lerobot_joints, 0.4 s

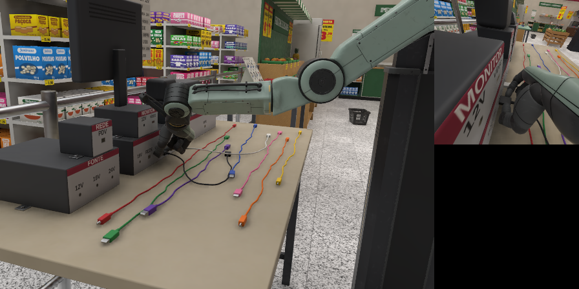R joints 81 44 41 -45 -76 124, 40 -746 26, -7 -47 -88, -99 14 1, 8, tips 21 37 128, 25 74 132, 8 54 75, -14 52 67. Torso joints 653. Base. Camera 1003 -298 341, -93 -27 -25, -29 96 4
{"j1.pos": 81.0, "j2.pos": 44.2, "j3.pos": 41.1, "j4.pos": -45.5, "j5.pos": -76.2, "j6.pos": 124.3, "grip.pos": 7, "thumb_x.pos": 20.8, "thumb_y.pos": 36.9, "thumb_z.pos": 128.1, "index_x.pos": 25.5, "index_y.pos": 73.7, "index_z.pos": 131.7, "middle_x.pos": 8.1, "middle_y.pos": 54.3, "middle_z.pos": 75.4, "ring_x.pos": -13.7, "ring_y.pos": 51.7, "ring_z.pos": 67.0, "t1.pos": 653.2, "forward.pos": 0.0, "left.pos": 0.0, "turn_left.pos": 0.0}

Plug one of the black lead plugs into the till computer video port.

{"j1.pos": 80.8, "j2.pos": 39.9, "j3.pos": 54.1, "j4.pos": -44.3, "j5.pos": -82.6, "j6.pos": 118.2, "grip.pos": 12, "thumb_x.pos": 21.8, "thumb_y.pos": 33.5, "thumb_z.pos": 127.9, "index_x.pos": 24.1, "index_y.pos": 78.9, "index_z.pos": 130.5, "middle_x.pos": 8.1, "middle_y.pos": 53.3, "middle_z.pos": 80.4, "ring_x.pos": -13.7, "ring_y.pos": 49.7, "ring_z.pos": 72.0, "t1.pos": 653.2, "forward.pos": 0.1, "left.pos": 0.0, "turn_left.pos": 0.0}
